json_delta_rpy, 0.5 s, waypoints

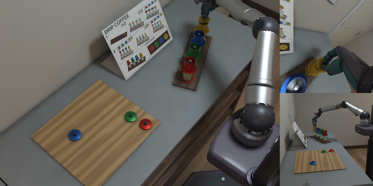R 602 -531 1058, 0 0 -100, 72 -70 0, 7, tips 15 34 124, 24 56 126, 6 56 125, -10 43 56, -22 42 51. Base. Camera -11 747 2180, 39 -46 -80, -76 -65 0

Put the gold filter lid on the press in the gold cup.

{"arm": {"position": {"x": -0.1, "y": 0.0, "z": -5.4}, "rotation": {"roll": 0.0, "pitch": 0.0, "yaw": 0.1}, "grip": 0.00, "thumb": {"thumb_x": 1.2, "thumb_y": 10.4, "thumb_z": -3.1}, "index": {"index_x": -2.0, "index_y": -8.8, "index_z": -3.2}, "middle": {"middle_x": -0.1, "middle_y": -4.0, "middle_z": -2.1}, "ring": {"ring_x": -0.2, "ring_y": -0.5, "ring_z": 0.3}, "little": {"little_x": 0.7, "little_y": -0.8, "little_z": 0.6}}, "base": {"forward": -0.1, "left": 0.4, "turn_left": 0.0}}
